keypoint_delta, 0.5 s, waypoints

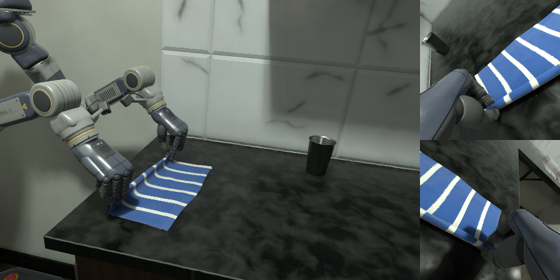R -172 354 528, 0 100 0, 94 0 -35, 0, tips 15 37 125, 17 50 125, 6 45 63, -10 43 56, -22 42 51. L -87 355 772, 0 100 0, -94 0 35, 0, tips 15 -36 125, 17 -50 125, 6 -45 63, -10 -43 56, -22 -42 51. Camera 1219, 3 36 93, 100 -7 0

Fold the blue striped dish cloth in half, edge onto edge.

R498502501495500501504500498t501508497i501494498m500500501r500500501l500500500 L499501500499500500499500500t501490497i501508497m500500501r500500501l501501500
